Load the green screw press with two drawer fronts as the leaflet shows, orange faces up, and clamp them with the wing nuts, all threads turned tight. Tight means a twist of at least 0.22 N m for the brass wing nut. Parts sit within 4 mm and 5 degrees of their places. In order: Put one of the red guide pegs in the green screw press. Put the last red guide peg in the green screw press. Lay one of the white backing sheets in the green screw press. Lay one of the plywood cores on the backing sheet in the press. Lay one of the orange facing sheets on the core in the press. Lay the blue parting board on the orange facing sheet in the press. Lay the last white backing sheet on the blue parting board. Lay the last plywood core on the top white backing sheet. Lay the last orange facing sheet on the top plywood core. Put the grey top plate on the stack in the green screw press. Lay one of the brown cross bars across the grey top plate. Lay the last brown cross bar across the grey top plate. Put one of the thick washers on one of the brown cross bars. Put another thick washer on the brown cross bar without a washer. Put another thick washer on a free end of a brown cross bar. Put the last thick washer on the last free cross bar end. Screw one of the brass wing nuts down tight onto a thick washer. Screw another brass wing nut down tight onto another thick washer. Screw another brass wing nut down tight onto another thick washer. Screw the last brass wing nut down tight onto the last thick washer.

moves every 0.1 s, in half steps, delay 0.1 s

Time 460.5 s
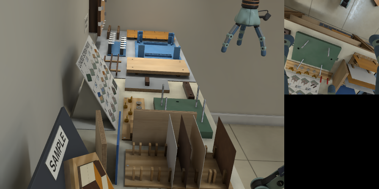C523 R598588574501600500488500401142t500418647i571541647m429541647e681506585

hold
R500494500
R498480500e500480500
R498462500e500460500
R496448501e502450500
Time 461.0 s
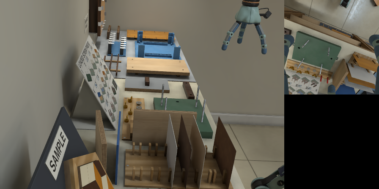C523 R598583574500600500488500401142t500418647i571541647m429541647e681502585

R496448501500500500500e502452500
R500450500e502452500
R500458500e500452498
R498464500500500500500e498454498
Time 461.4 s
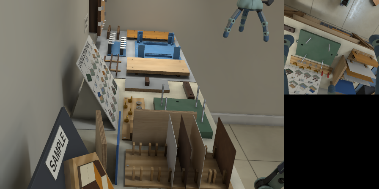C523 R597572574500600500488500401142t500418647i571541647m429541647e681492585

R500472500e498456498
R504490499500500498500e496468499
R504502499
R504504499
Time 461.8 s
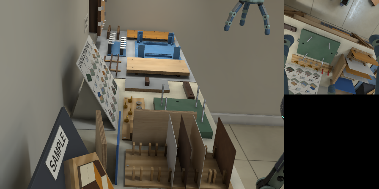C523 R597569574501600500488500401142t500418647i571541647m429541647e681485585

hold
hold
hold
B501501500
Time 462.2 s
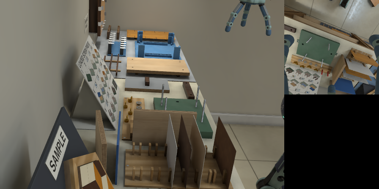C523 R598569574501600500488500401142t500418647i571541647m429541647e681485585

B502505500
B503509500
B505514500
B507518500
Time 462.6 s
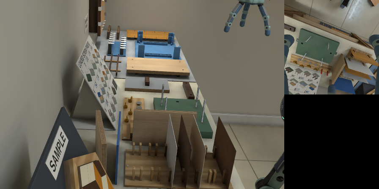C523 R596569571501600500488500401142t500418647i571541647m429541647e679485582

B508522500
B509525500
B510529499
B511531499
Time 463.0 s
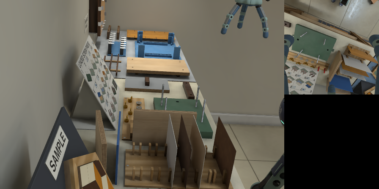C523 R591569561501600500488500401142t500418647i571541647m429541647e674485571

B512533500
B513535500
B514537500
B513537500
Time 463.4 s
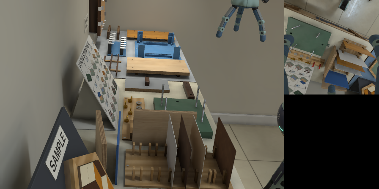C523 R583569546501600500488500401142t500418647i571541647m429541647e667485557

B513538499
B514537499
B514536500
B513536500
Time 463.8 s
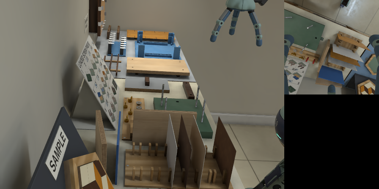C523 R576569531501600500487500401142t500418647i571541647m429541647e659485542

B512534500
B511532500
B510529500
B510526499
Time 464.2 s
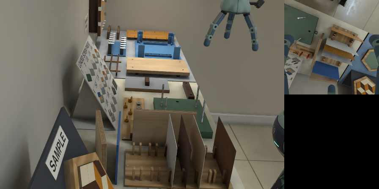C523 R569569518501600500487500401142t500418647i571541647m429541647e652485528

B509522499
B507519500
B505515500
B503510500
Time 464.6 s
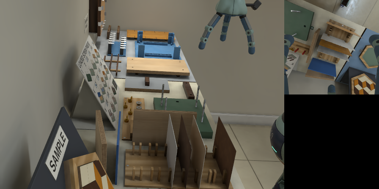C523 R564569509501600500487500401142t500418647i571541647m429541647e648485520

B502506500
hold
hold
hold
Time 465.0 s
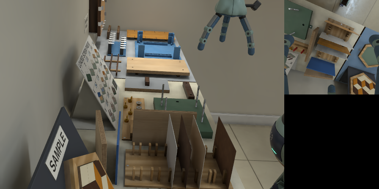C523 R564569508501600500487500401142t500418647i571541647m429541647e647485519

hold
hold
R480522511501500496500t500502500i498499500m502499500
R457546525503500491500t500512500i490494500m510494500
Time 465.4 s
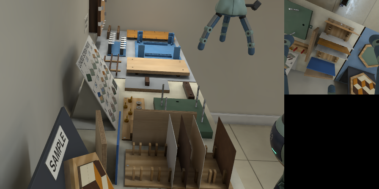C523 R563571509502600500487500401142t500419647i570541647m430541647e645485518

R433570539502500489500i490494500m510494500
R419584548503498491500t500510500i491495500m509495500
R415592552501496494500t500507499i491495499m509495499
R414594554501496496500t500506500i491495500m509495500
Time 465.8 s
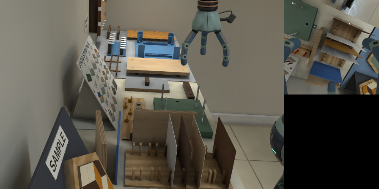C523 R545590520510599501489502401116t500433647i557533647m443533647e620490518

R416594554500496498500t500505500i491495500m509495500
R416596554500496500500t500506500i490494500m510494500
R416596554501496504500t500507500i490494500m510494500
R418594554499494506500t500508500i490494500m510494500
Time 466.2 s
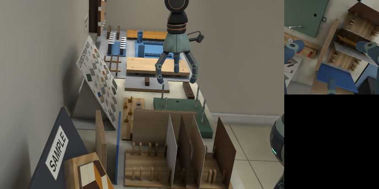C523 R529608530511599501492502400096t500440647i547527647m453527647e597502523

R418596554499492508500t500508500i490494500m510494500
R417598552500492510500t500508500i490494500m510494500
R420598543500492512500t500508500i489494500m511494500
R424598532500492512500t500508500i489494500m511494500
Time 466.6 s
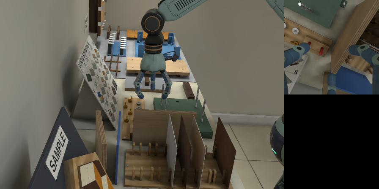C523 R509632542505600500498500400069t500450647i534519647m466519647e579519529

R441580514500492510500t500511500i489494500m511494500
R462554500499494508500t500512500i489494500m511494500
R479528497t500512500i494496500m506496500
R493510497t500512500i495497500m505497500
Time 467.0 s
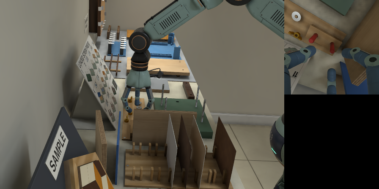C523 R502642543501600500502500400045t500463647i523514647m476514647e572530531

Rt500513500i496498500m504498500
R500498500500500502500t500503499i495497498m505497498
Rt500513495i481489491m519489491
R500504500t500504499i495497498m505497498
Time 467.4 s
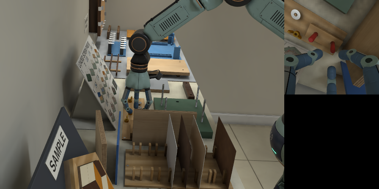C523 R502642543500600500502500400027t500473646i516509645m484509645e572530531

R502524500t500515496i486492493m514492493
R504542499t500498503i510506505m490506505
R504550499t500498502
R502546500t500494503
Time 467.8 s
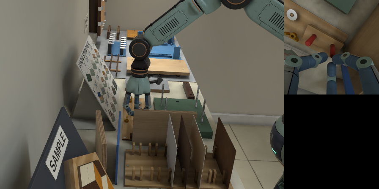C523 R502650543500600500502500400021t500479646i515509645m485509645e570533531

R500528500
Ri502501500m498501500
hold
hold
Rt500506500i494497500m506497500
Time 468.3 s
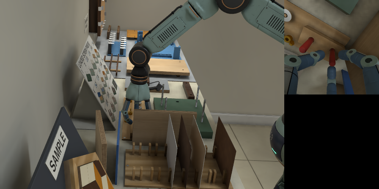C523 R503653543500600500502500400030t500477647i520512647m480512647e569535531

R500502500t500512500i490494500m510494500
Ri490494500m510494500
Rt500504498i495497497m505497497
Rt500503500i496498500m504498500
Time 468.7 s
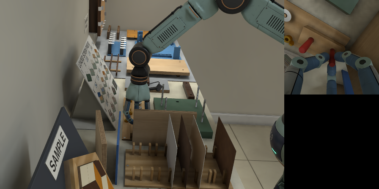C523 R503654543500600500502500400010t500487647i511507647m489507647e568535531

Rt500505498i494497497m505497497
Rt500510496i488493494m512493494
Rt500513493i483490489m517490489
R500498500m516491490
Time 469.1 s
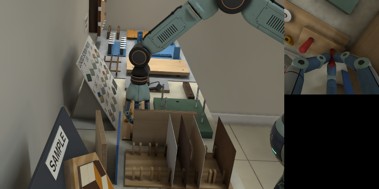C523 R503654543500600500502500400007t500489646i510506646m490506646e568535531

R500492500
R500470500i485491490
R504448501
R524448508500500502500
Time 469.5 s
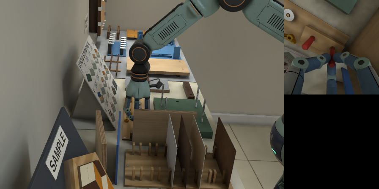C523 R503648543500600500502500400006t500489646i510506646m490506646e571532531

R547458517
R583472525
R615484532500498498500
R631490534499498496500
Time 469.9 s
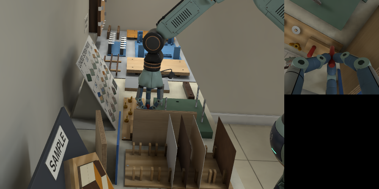C523 R519641548499600500502500400006t500489646i510506646m490506646e581518533

R633490531
R624490529499502496500
R609496523
R569516513502500498500
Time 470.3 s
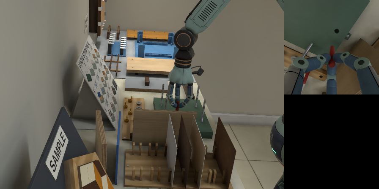C523 R546639554500600500502500400006t500489646i510506646m490506646e594506536

R529532505502500500500
R506526501
hold
R500500500
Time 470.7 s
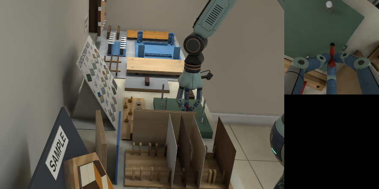C523 R550644554500600500502500400006t500489646i510506646m490506646e593507537

hold
R500502500t500514492i482490488m518490488
R500506500t500515492i481489487m520489487
R500510500t500515491i480489486m520489486
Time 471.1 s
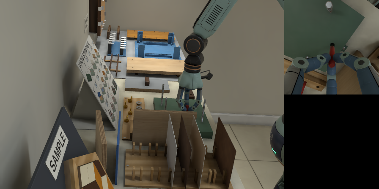C523 R550644554500600500502500400006t500489646i510506646m490506646e593508537

R500512500502500502500
R500510498m520489486
R500510498
R500512500
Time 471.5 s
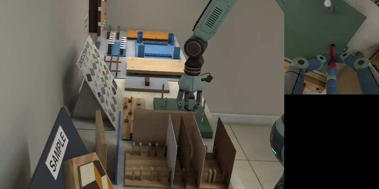C523 R550647554500600501502501400006t500490646i510506646m490506646e591509537

R500512500
R500510500
R500512500
R500512500
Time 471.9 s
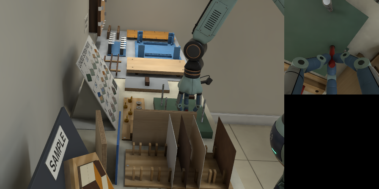C523 R550649554500600501502501400006t500490646i510506646m490506646e590510538

R500512500
R500514500
R500516500
R500516500
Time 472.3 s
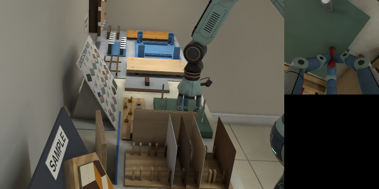C523 R550651554500600501502501400006t500490645i509506646m490506646e588512538

R500514500
R500516500
R500516500
R500514500
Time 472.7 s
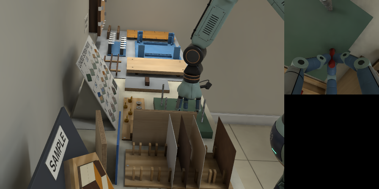C523 R550653554499600501502501400006t500490645i509506645m491506645e587513539

R500514500
R500514500
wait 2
R500506500
R500500500
R500500500
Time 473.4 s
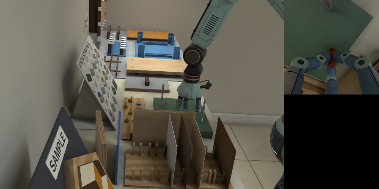C523 R550653554500600501502501400006t500489645i510506645m491506645e587513539

hold
hold
R500500500
R500498500
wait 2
Rt500508496i490494494m510494494
R500496500t500500499i499500500m501500500
Rt500498500i502501500m498501500
Rt500496500i503502500m497502500
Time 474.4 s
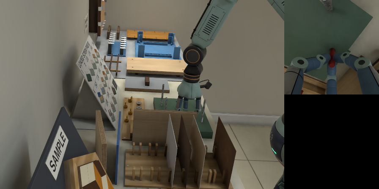C523 R550653554500600501502501400010t500488646i511507646m489506646e588513539

Rt500491500i508504499m492504499
R500496500t500490500i509505500m492505500
R500480500t500493501i507504501
R496464501500508498500i503502501
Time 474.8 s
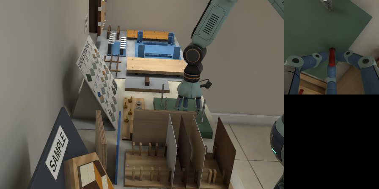C523 R550651554500600501502501400028t500478646i519511646m482511646e589511538

R481464497497534496500m499501501
R462474492497558494500
R442484489497570494500
R425488488497574494500
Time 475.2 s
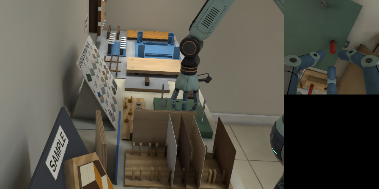C523 R544645553503600500472501404030t500477647i520512646m480512647e588511537

R419490489499576496500
R418490495502578498500
R414492504502576502500
R411496512502576502500
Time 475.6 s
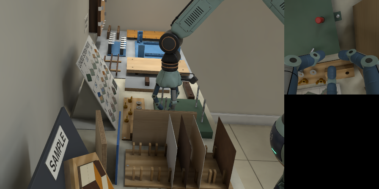C523 R527642551505600498424503435030t500477647i520512646m480512647e581519536

R408500519503576504500
R410502521505572505500
R430500515503558504500
R451500510503542504500
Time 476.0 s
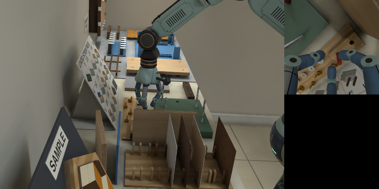C523 R507642555503600499401502483030t500477647i520512646m480512647e573530537

R475500506503524504500
hold
hold
R500500500
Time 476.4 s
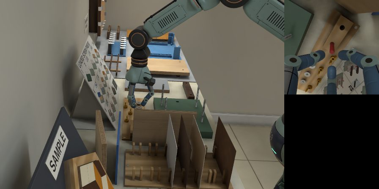C523 R503642556501600500400501498030t500477647i520512646m480512647e572532538

R500504500
R500524500
R500544500
R500550498
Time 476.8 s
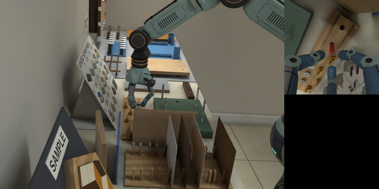C523 R503646556501600500400501498030t500477647i520512646m480512647e570534538

R500546498
R500528500
hold
R500500500500500502500
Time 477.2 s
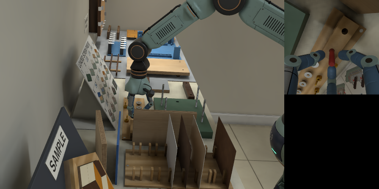C523 R502653556501600500400501498030t500477647i520512646m480512647e569538538

hold
hold
Rt500506500i496497500m505497500
R500502500t500512500i490494500m510494500
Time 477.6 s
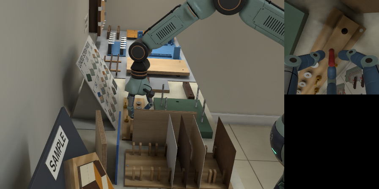C523 R502653556500600500400500498025t500480647i518511646m482511647e569538538

Rm510494500
Rt500503499i496498499m504497498
Rt500507497i491495496m510494495
Rt500511494i486492492m514492491
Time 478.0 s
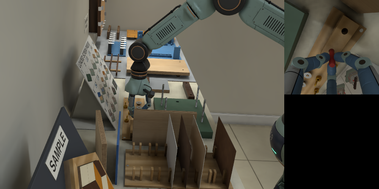C523 R502654556500600500400500498008t500488646i511506646m490506646e569538538

Rt500513494i484491491m516491491
hold
R500498500
R500492500
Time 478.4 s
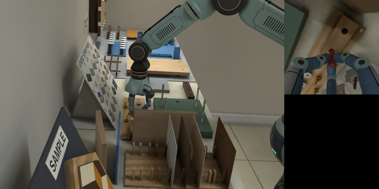C523 R502654556500600500400500498007t500489646i510506646m490505645e569538538

R500472500
R503450504
R517444518498498500500
R534450537498496500500
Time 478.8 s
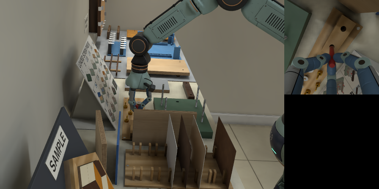C523 R505643558500600499400500497007t500489646i510506646m490505646e572532539

R559462563
R578470585499500496500
R586476592499502496500
R588480593499504496500
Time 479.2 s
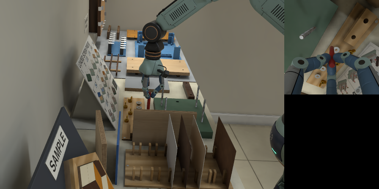C523 R519638574501600499400501497007t500489646i510506646m490505646e581522546

R590482591499506496500
R590486593499506496500
R583494598500504498500
R573504604502502500500
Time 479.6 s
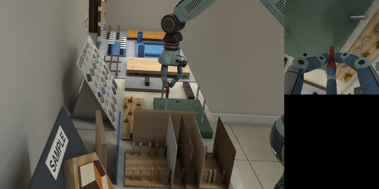C523 R540635597502600498400502500006t500489646i510506646m490505646e591517556

R563516603504498501500
R550528593505496503500
R528540558502496502500
R510544523
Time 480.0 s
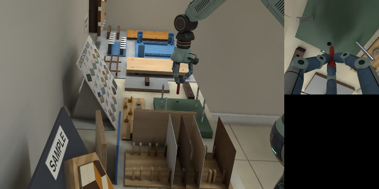C523 R549640613500600499400500498006t500489646i510506646m490505646e595521566

R500530502502498500500
hold
hold
hold
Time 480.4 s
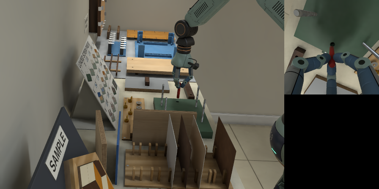C523 R549644613500600500400500497006t500489646i510506646m490505646e594523567

R500502500t500513493i483490489m518491489
R500504500498500500500t500515492i481489487m519490487
R500508498m520490487
R498512498498500498500
R498512498498500498500i480488487m519489487
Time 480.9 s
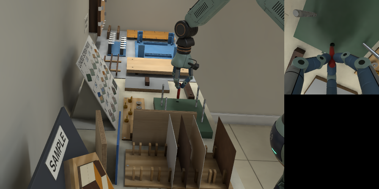C523 R549645613500600499400500497006t500490646i510506646m491506645e593525568

R498510500
R500510500498500500500
R500512500
R500512500
